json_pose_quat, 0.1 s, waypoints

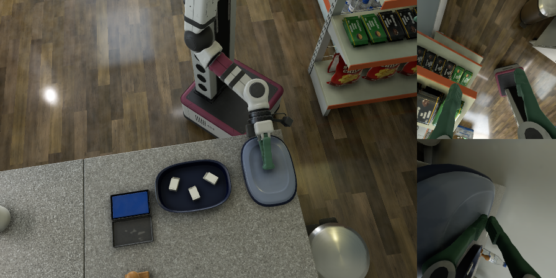R 437 -463 34, 67 -65 -36, 26 -25 93, 0. L 561 213 127, 0 0 -100, 0 -100 0, 100. Camera 539 -813 997, -27 30 -91, 80 60 -4
{"right": {"position": [0.437, -0.463, 0.034], "rotation": [0.521, 0.761, 0.320, 0.218], "gripper": 0.000}, "left": {"position": [0.561, 0.213, 0.127], "rotation": [0.001, 1.000, 0.001, 0.001], "gripper": 0.100}}

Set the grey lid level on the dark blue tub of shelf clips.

{"right": {"position": [0.437, -0.464, 0.030], "rotation": [0.516, 0.764, 0.321, 0.215], "gripper": 0.001}, "left": {"position": [0.562, 0.212, 0.126], "rotation": [0.000, 1.000, 0.001, 0.000]}}
